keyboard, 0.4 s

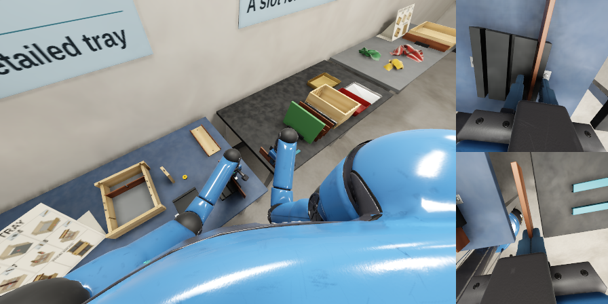R 247 729 403, -2 100 2, 82 1 57, 5. L 18 798 342, 0 100 0, 81 0 58, 30. Base. Camera 855, 0 84 54, 100 0 0

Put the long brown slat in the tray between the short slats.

R> x5 L> f9
